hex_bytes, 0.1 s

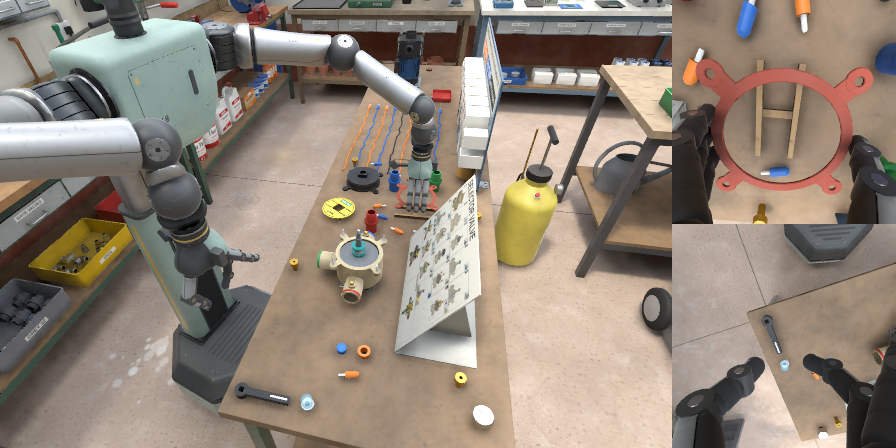R -260 566 468, 1 100 0, 46 0 89, 36, tips 0 -28 145, 23 99 133, 0 26 147, -23 101 131. L 236 779 1038, 0 100 0, 19 0 98, 126, tips 0 72 146, 23 -71 147, 0 -74 146, -23 -70 148. Base. Camera 857, -3 65 76, 100 5 0

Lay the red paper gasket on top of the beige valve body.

800800800800800800B6C80080080080080080080080080080080080080380078F80080080018C800800800800800800800800800800800800800800800
